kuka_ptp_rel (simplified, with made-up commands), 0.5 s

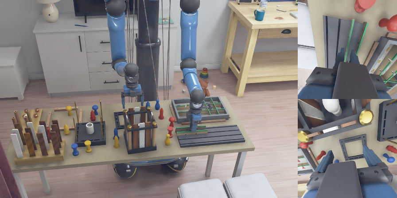R joints -10 -2 122 0 -114 10, 417 -157 162, 10 2 -99, 0 -100 -2, 94. L joints -5 18 79 0 -97 -85, 543 173 64, 0 0 -100, -100 0 0, 21. Torso joints 736. Base. Camera 1804 -274 1226, -80 12 -59, 14 99 1

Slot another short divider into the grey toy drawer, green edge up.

L: PTP_REL {A1 -0.01, A2 0.28, A3 -4.04, A4 0.00, A5 3.75, A6 -0.01}
